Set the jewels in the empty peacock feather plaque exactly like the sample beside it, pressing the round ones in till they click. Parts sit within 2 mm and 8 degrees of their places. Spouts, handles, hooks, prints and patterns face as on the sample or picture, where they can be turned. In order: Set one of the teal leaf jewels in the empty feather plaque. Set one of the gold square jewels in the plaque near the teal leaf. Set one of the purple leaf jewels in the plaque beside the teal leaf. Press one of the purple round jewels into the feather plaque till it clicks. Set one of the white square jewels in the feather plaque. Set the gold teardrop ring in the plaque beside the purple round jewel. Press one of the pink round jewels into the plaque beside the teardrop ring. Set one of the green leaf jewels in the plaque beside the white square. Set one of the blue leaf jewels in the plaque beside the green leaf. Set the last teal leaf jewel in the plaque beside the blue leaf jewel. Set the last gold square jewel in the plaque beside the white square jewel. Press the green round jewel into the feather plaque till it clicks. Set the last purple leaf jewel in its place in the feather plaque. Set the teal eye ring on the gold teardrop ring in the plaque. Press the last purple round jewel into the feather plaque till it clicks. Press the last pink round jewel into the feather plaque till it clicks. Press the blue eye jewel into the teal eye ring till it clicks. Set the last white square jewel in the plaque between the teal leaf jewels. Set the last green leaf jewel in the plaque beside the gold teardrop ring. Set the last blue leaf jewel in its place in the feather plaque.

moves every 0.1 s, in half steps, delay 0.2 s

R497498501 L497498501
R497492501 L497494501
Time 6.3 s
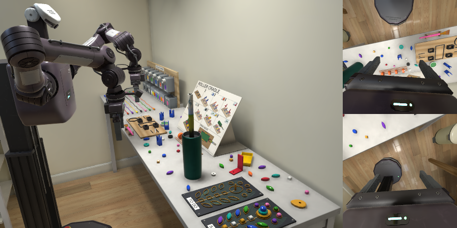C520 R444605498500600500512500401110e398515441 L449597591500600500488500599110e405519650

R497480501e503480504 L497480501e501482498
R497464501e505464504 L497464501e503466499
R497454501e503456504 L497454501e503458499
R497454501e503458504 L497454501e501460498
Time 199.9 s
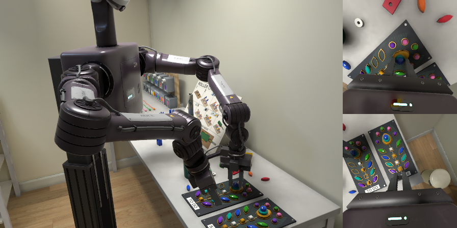C520 R528637432541591502507500400012e453548377 L552658484500600500593500462025e531555547

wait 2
L498498504e499496497
Le499496497
L498498504
L498500504
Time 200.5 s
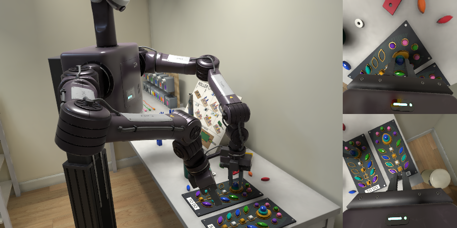C520 R528637432541591502507500400012e453549377 L552658484500600500593500462025e531554547

hold
R498498504 L498496504
R499500511500498500500 L497480505500498500500
R498502523500496500500 L497464512500494500504
R497504540500492500500 L496456533500482500500
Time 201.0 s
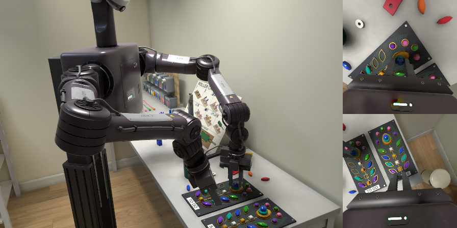C520 R528637433540591503507500400012e454549377 L551657485500600500593500463025e532553548

R498506556500486500500 L493456557500472500500
R498510570500484500500 L491468571500466500500
R498514574500484500500e553510525 L492484574500462500500e499492568
R498518574500484500500e554512527 L490496573500462500500e497496567
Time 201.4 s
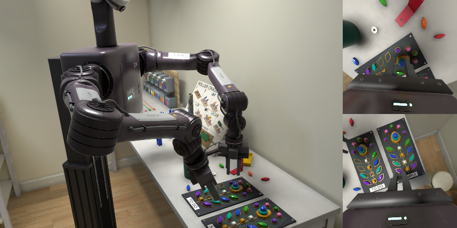C520 R527640446540591507518500402012e461551380 L550648497500600500599500485029e533549560

R497522572500482500500e552516531 L491500571500462500500e492502565
R496526571501484498500e549520532 L488504572500462500500e486506562
R496528569501484498500e546522535 L488506572500462500500
R495534562500484500500e541526535 L490512573499462502500
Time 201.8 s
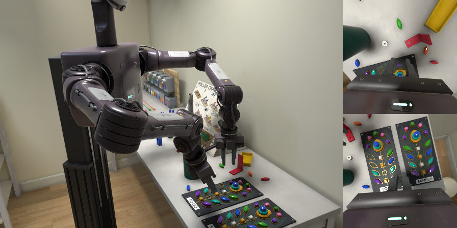C520 R527645462539591512530500405012e472554387 L548648512501600500599499514029e530549576

R496538556500486500500e537526535 L490518573500462500500
R497538540500490500500 L491526566502464501500
R499534526 L491534558502470501500
R498526514500498500500 L493534539500480500500
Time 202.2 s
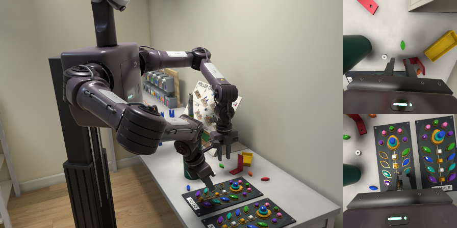C520 R527654473537591515538500408012e480559394 L546653528500600500591500541029e525551589

R497516505500498500500 L495526520500490500500
L497514505500496500500
hold
R496500498
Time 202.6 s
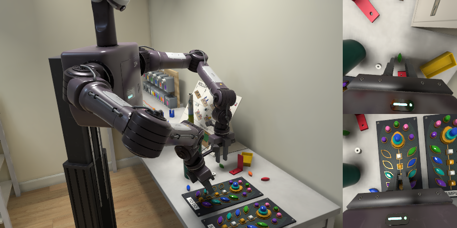C520 R527657474537591516539500408012e481562396 L545658532500600500588500548029e523554593

R498500499
hold
hold
L499498497
R499500497 L497496496
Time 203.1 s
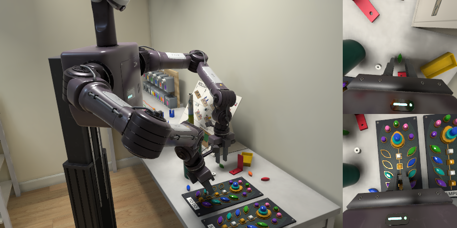C520 R527657474537591516539500408012e481562396 L545658532500600500588500547029e523554593

L497496496
hold
hold
hold
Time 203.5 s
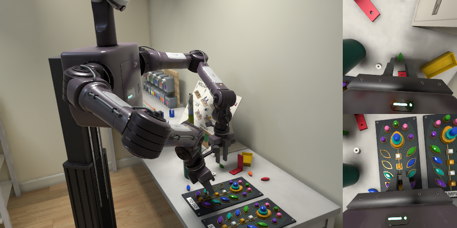C520 R527657474537591516539500408012e481562396 L545658531500600500588500547029e524554593

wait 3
R497504501 L497510501
R497510501 L499520502501502498500
R499516502 L499522502
R499520502 L498520499498502499471
R498518499 L498514499
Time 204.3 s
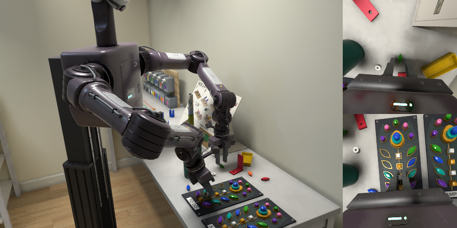C520 R527659474537591516539500408012e481563396 L546662531500600501588499547029e524556592

R498510499 L497506501
R498508499 L498502499
hold
hold
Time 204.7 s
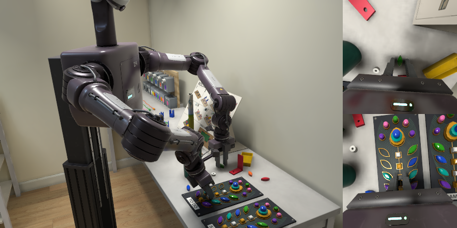C520 R527661474538591516539500408012e481564397 L545664531501600500589500546020e524557592

hold
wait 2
R498504499500498500510
R498500499500498500507
hold
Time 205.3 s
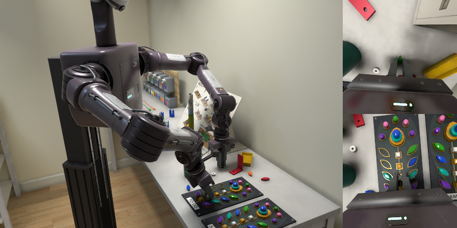C520 R527661474538591516539500408012e481564396 L545664531501600500589500546014e524557591

hold
R497496501
R497496501
hold
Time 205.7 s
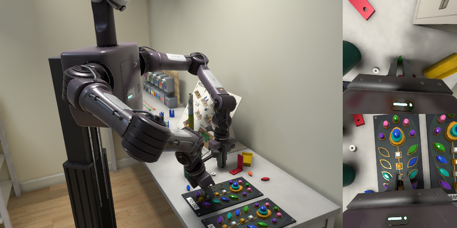C520 R527661474537591516540500408019e481564396 L546664531500600500589500546014e524557592

hold
hold
R498490499 L498484499
R495478496500498500510e501482494 L499466493500504500500
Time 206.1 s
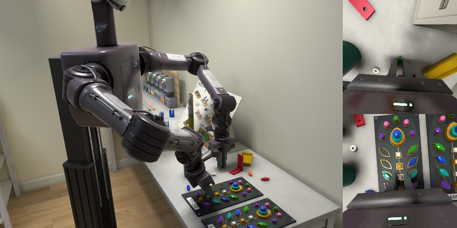C520 R527661474537591516540500408019e481564396 L546664531501600500589500546014e524557592

R489462486500494500500 L503452470500516500500
R482450476499488502500 L504448449502528501500e523476456
R476448462498482504500 L503456437502534501500e525474446
R469454453498476504500 L500468434500534500500
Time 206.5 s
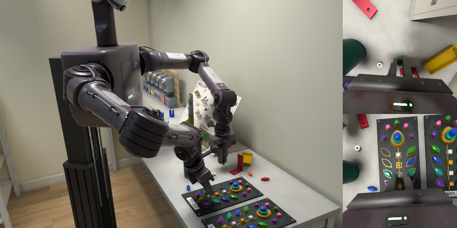C520 R525654471536592518544500410019e478559392 L547655525500600500593500536014e526553588

R466462449498474504500 L496478434500536500500
R464466450497472505500 L492484437500536500500
R466470451497472505500 L487492439500536500500
R467474452496474503500 L483498437499536497500
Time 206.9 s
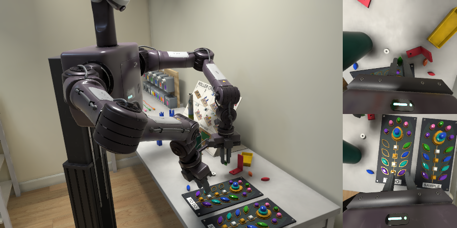C520 R518645460529593523561500421029e466551383 L546650511500600500600500509014e530550576

R467478452496474503500 L479506437498536499500
R468480454496474503500e453476482 L476512442500534500500
R471484462496478503500e462482487 L473522450500532500500
R477488469496484503500 L474532457500528500500
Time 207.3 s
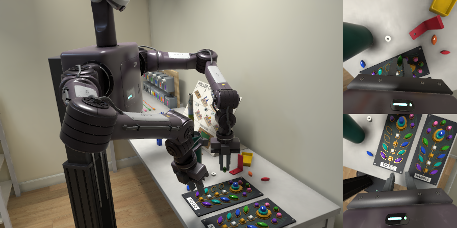C520 R511639448522594526577500436029e453546377 L542651496500600500598500479014e532551563

R485492480498488504500 L483532474498518499500e498512466
R492494489499492502500 L492524489498508499500
L497514501
hold
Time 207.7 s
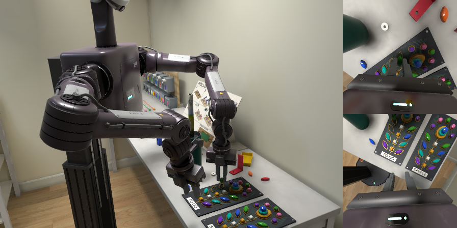C520 R509638444518595527582500442029e448545375 L539657490500600500595500468014e532554556

L499498502
hold
hold
hold
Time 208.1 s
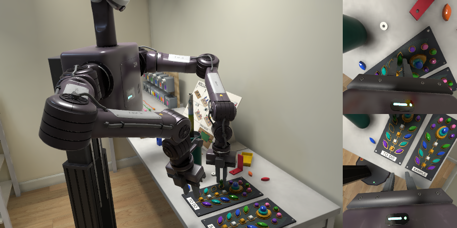C520 R508638444518595526582500443029e448545375 L539658490500600500595500468014e532554555

L500500504
R498500504
hold
L498498504
hold
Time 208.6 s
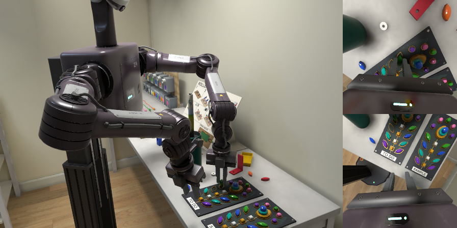C520 R508638444518595526582500442029e448545375 L539658490500600500595500468014e532554556

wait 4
L499504502500502500500
L499510502
L497516501
L497520501
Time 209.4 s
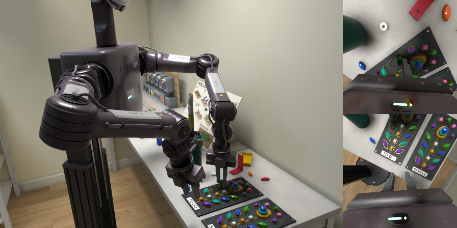C520 R508638444518595526582500442029e448545375 L539659491500600500594500467014e532555555

L498516504
L498510504
L499506502
hold
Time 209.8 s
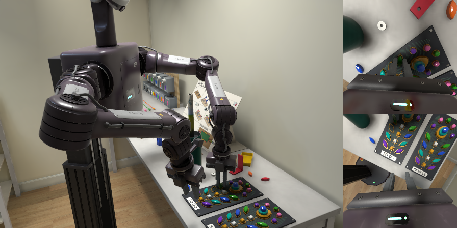C520 R508638444518595526582500442029e448545375 L539662490500600500594500467014e532557555

R499498502
hold
L499504502498500499510
L498502504498500499507
L498500504
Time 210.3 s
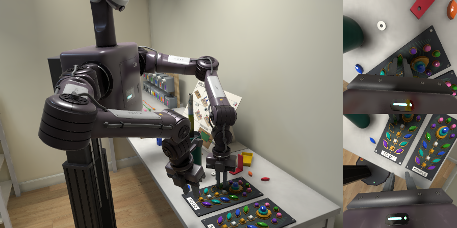C520 R508638444518595526582500442029e448545376 L539662490500600500594500467014e532557554

hold
hold
hold
hold
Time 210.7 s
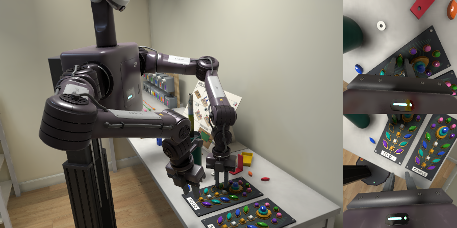C520 R508638444518595526582500442029e448545375 L539663491500600500594499467021e532557555

hold
L499498502
hold
L499498502
hold
R498500508500498500500 L500488504
R498500519498494499500 L503472508
R498502537497488501500 L513456524500500500535
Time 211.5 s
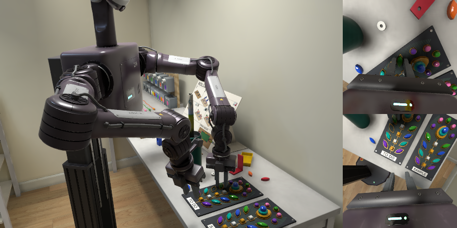C520 R508638444518595527582500443029e448545376 L539662491501600500594499467021e532556555

R498504556496480503500 L529442547
R497508572495472502500 L543440569
R499510579495470502500 L542448584e496458571
R498512581495470502500 L536458594
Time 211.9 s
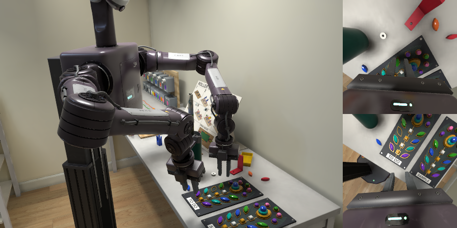C520 R508640457512596526591500458029e460545380 L546649502501600500594499467021e532549566

R494516579495470502500 L524464600
R495520577496470500500e581508558 L509472604
R497524578496470500500 L493476605
R496530575495470502500 L476482604
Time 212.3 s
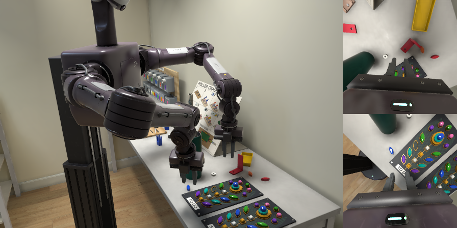C520 R507643472506597525597500477029e479547391 L551643521501600500594499467035e527543585

R495536573496472500500 L462486599e450486587
R497540563496476498500 L451488590
R498542547498480499500 L445490576
R497538530498486499500 L451494559
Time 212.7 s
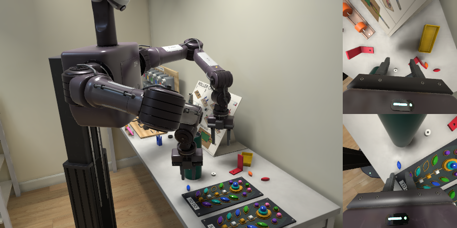C520 R507651488501598522600500498029e492552407 L543639543501600499594499467056e516540605

R497528512 L466498535
R497516501 L480498515
R499506497500500500500 L491498505
hold
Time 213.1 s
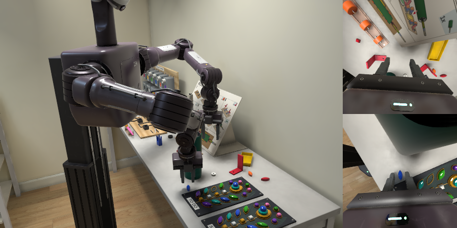C520 R506658493499598521600500505029e495556413 L535639552501600499594499467056e507541614

hold
hold
hold
hold
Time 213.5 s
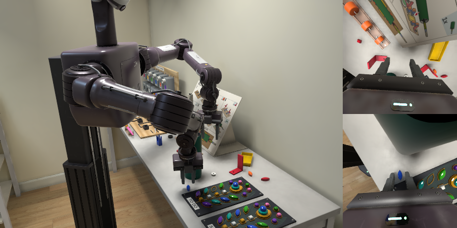C520 R506658493499598521600500505029e495556413 L535639552500600500594499467056e507541614

R497498496 L496498494
hold
hold
hold
hold
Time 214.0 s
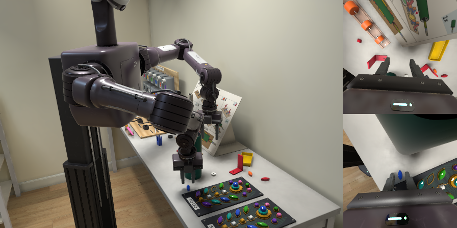C520 R506658492499598521600500505029e495556413 L535639552500600500594499467056e507541614

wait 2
R496510498
R496518498
R498522499e504506506
R501520498500500500471
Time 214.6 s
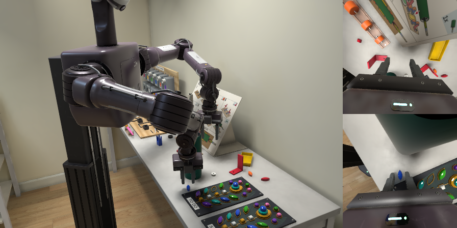C520 R506660492499598521600500505029e495557413 L535639552500600500594499467056e507541614

R501514498
R496506498 L498498499
hold
hold
